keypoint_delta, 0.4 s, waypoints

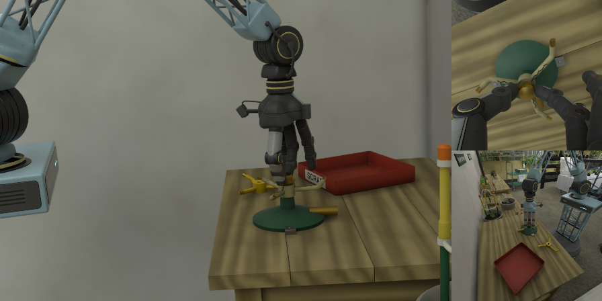R 102 356 1331, -1 100 0, 44 0 90, 23, tips 0 -24 175, 30 95 176, 0 22 177, -30 94 176. Camera 466, -2 22 98, 100 8 0

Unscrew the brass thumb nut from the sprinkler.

R501499498530500512474500489t500522491i500500500m500468485r500500500
